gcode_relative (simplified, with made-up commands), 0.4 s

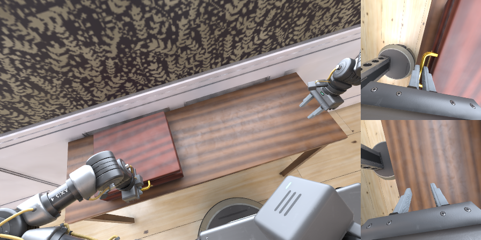R 435 -368 136, 0 30 -95, 100 -1 0, 49. L 335 380 108, -7 -1 -100, 100 2 -7, 9. Base. Camera 128 145 883, 51 -1 -86, -26 -95 -15

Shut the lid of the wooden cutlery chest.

T1 G91 G1 X0.2 Y0.0 Z-0.3
T2 G91 G1 X-1.2 Y0.2 Z-13.0 A-0.1 B0.7 C0.0 S4.1
